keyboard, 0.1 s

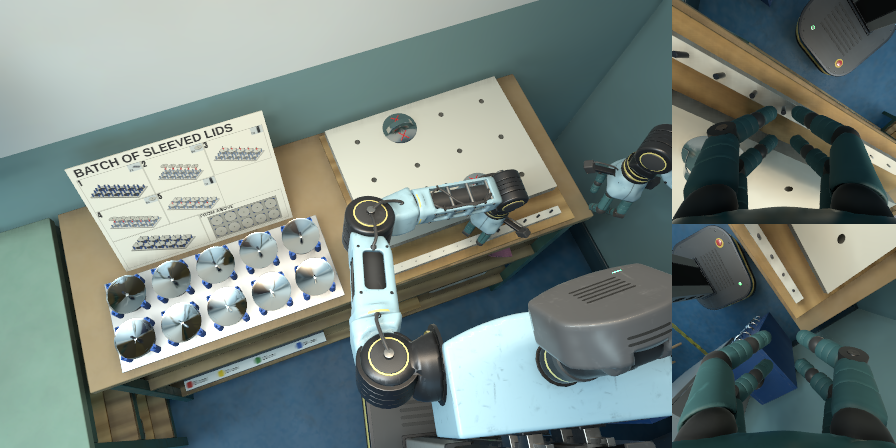R 578 1052 459, 0 100 0, 26 0 97, 25, tips 18 -21 131, 19 21 131, -19 21 132, -19 -21 131. L 345 1189 441, 0 100 0, -64 0 -77, 14, tips 19 15 131, 19 -15 131, -19 -15 131, -19 15 131. Base. Camera 2057, 0 93 36, 100 0 0

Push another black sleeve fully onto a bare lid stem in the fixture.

L> f1
